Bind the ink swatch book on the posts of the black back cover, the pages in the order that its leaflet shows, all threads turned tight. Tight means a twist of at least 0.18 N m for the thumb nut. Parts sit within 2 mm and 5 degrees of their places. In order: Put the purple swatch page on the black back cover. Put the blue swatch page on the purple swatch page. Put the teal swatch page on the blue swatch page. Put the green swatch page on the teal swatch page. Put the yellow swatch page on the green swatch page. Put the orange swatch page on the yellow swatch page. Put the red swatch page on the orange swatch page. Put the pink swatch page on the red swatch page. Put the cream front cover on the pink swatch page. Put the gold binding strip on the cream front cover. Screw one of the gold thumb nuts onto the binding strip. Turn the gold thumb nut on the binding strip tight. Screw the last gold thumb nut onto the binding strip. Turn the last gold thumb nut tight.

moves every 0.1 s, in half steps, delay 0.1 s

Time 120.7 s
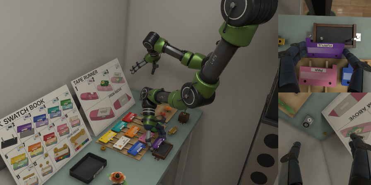C527 R524660629463590523416478451126t500425646i512574647m488574647e608617571 L545709525540589480450504414095t500556645i512445646m488443646e572618485

Lm500507501
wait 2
Lt500499500m500506500
hold
Lm500507500
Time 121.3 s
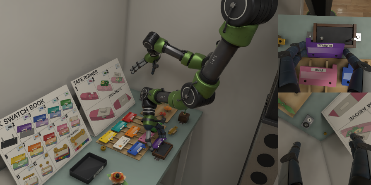C527 R524660629463590523416478451126t500425646i512574647m488574647e608617571 L545708525540589481450504414095t500557645i512445646m488446646e572618485

Lt500496501i500504501m500504501
Lt500491501i500507501m500507501
Lt500487501i500510501m500510501
Lm500511501
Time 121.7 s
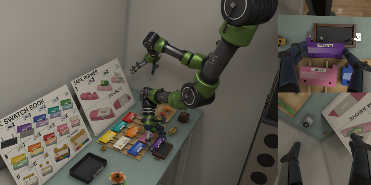C527 R524660629463590523416478451126t500425646i512574647m488574647e608617571 L545708525540589481450504414092t500556646i512446647m488447646e572618485

Lt500488500i500510500m500512501
hold
hold
hold
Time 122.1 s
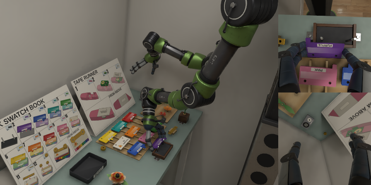C527 R524660629463590523416478451126t500425646i512574647m488574647e608617571 L545708525540589481450504414091t500555645i512446646m488447646e572618485

L503490496
L503480496499500503500
L503468496500500504500
L503462496503502510500
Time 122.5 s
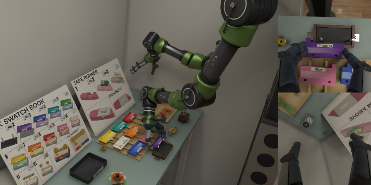C527 R524660629463590523416478451126t500425646i512574647m488574647e608617571 L545707524540590480450503414091t500555645i512446646m488448646e572618484

L502460492509500520500
L504462486515500531500
L505464484519500538500
L505466481521500541500
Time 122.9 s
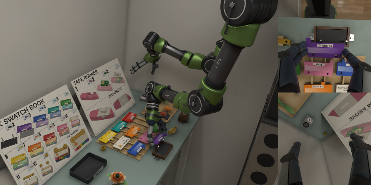C527 R524660629463590523416478451126t500425646i512574647m488574647e608617571 L545701523528595485449502414091t500555645i512446646m488448646e578621477

L504470482521500541500
L504472482519500538500
L502480487514500529500
L502486492509500520500
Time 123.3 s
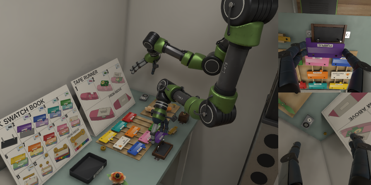C527 R524660629463590523416478451126t500425646i512574647m488574647e608617571 L545696521506600496449500414091t500555645i512446646m488448646e586623463

hold
hold
hold
hold
hold
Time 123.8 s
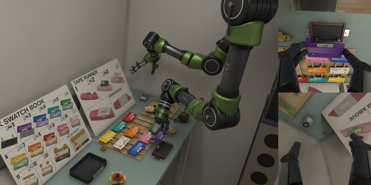C527 R524660629463590523416478451126t500425646i512574647m488574647e608617571 L545695520499600499449499414091t500555645i512446646m488448646e588623458

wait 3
L501498497
L504498495
L509500491
L512500489
L514500488
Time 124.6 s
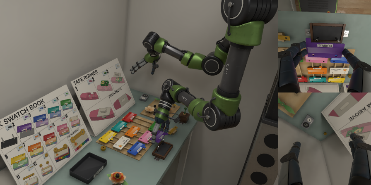C527 R524660629463590523416478451126t500425646i512574647m488574647e608617571 L546695520500600499449499414091t500555645i512446646m488448646e588623458

L512500489
L512502489502500499500
L513502490
L513502490
